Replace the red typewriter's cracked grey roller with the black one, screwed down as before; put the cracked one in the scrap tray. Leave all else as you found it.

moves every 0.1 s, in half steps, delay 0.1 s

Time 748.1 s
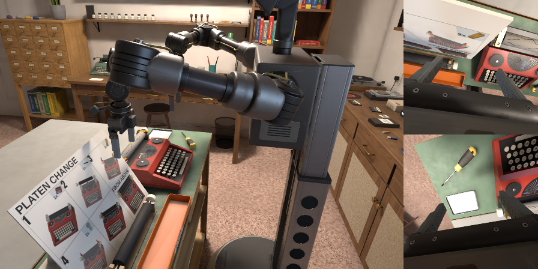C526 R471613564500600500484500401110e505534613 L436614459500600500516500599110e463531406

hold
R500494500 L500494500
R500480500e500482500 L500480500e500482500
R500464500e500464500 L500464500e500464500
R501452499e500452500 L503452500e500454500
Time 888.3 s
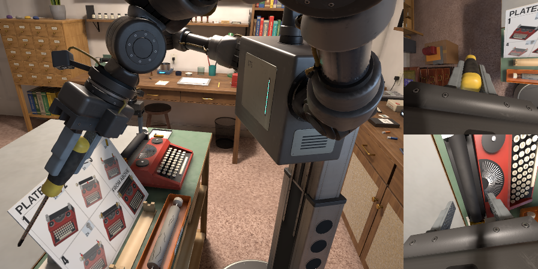C526 R430622513500600499599500484069e465530557 L448556336448582474533547582029e526484314

R522500613
R522500613e564502563
R522500613
R524498614
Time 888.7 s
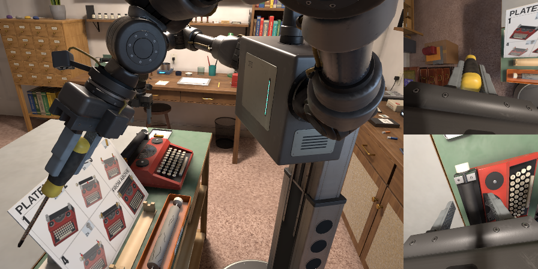C526 R435621539500600499599500485069e482531576 L448556337448582474533547582029e527484314

R525504613
R524514611
R521536603
R519558591
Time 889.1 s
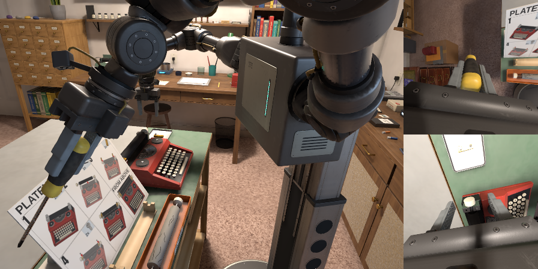C526 R440622560500600499599500485069e492535583 L448556336448582474533547582029e527484314

R518580573
R516592559
R514594547
R510584540
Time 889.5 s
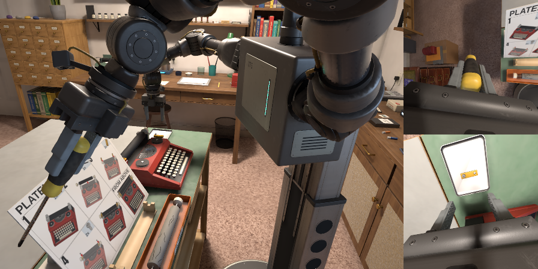C526 R444640578501600499599499485069e496543586 L448556336448582474533547582029e527484314

R507564529
R504540516
R503518506
hold
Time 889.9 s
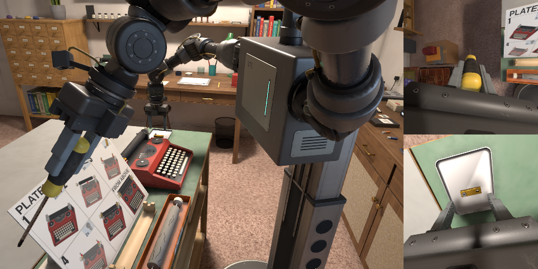C526 R445653583501600500599499485069e495546585 L448556336448582474533547582029e527484314

hold
hold
R500510500
R500524500
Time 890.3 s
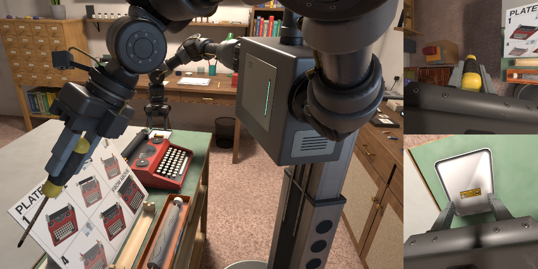C526 R446653583500600500599500485069e495547585 L448556336448582474533547582029e527484314

R500536500
R499542499
R500538500
R501528499
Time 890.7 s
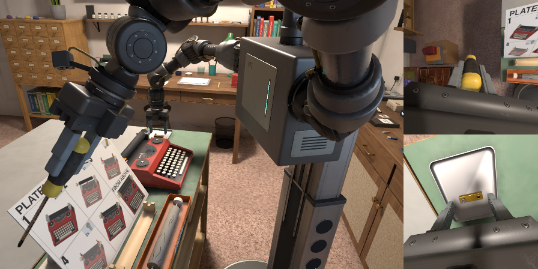C526 R445660583500600500599500485069e492550583 L448556336448582474533547582029e527484314

R500514500
hold
hold
R501500499500500500460
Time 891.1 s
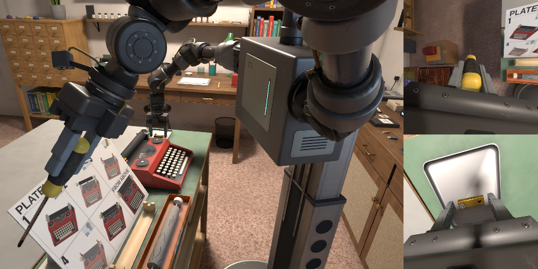C526 R445663583500600500599500485069e491551583 L448556336448582474533547582029e527484314

R500500500500500500460
R500500500500500500460
R500498500500500500460
R500498500500500500490
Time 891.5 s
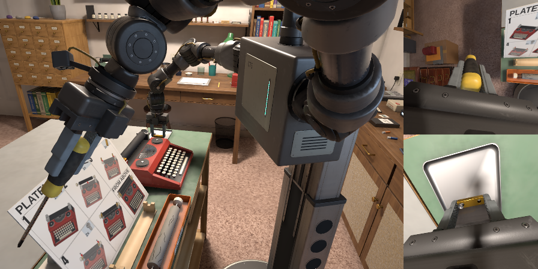C526 R445663583500600500599500485052e491551583 L448556336448582474533547582029e527484314

R500500500500500500490
R500500500500500500490
hold
hold
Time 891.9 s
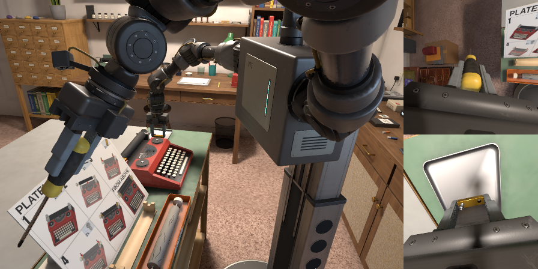C526 R445663583500600500599500485052e491551583 L448556336448582474533547582029e527484314

hold
hold
hold
R501488499
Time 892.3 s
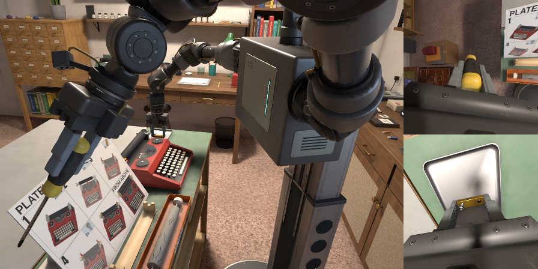C526 R445663583500600500599500485052e491551583 L448556336448582474533547582029e527484314

R501476499
R500460497
R498448491
R495432480
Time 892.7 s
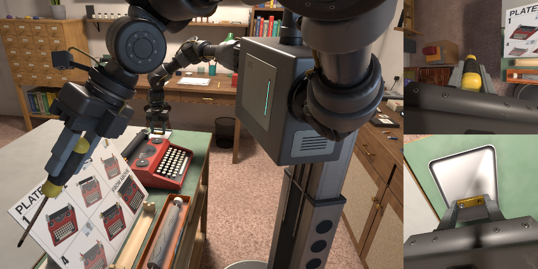C526 R445657583500600500599500484052e493549584 L448556336448582474533547582029e527484314

R491418470
R492408464
R489406459
R488412451
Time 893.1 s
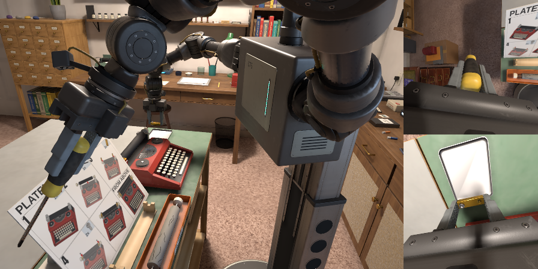C526 R443637575500600500599500485052e497542587 L448556336448582474533547582029e527484314

R483424440
R478448423
R473470408
R471488401
